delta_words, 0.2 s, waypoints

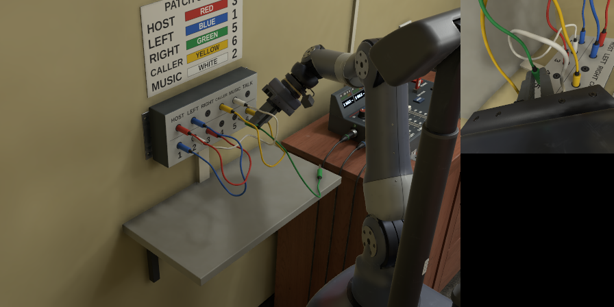R 65 759 1353, -71 67 -23, -49 -70 -52, 13. Camera 953, 0 53 85, 100 0 0

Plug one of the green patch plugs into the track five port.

R left 8 up 1 away 5 tipleft 1 close 13
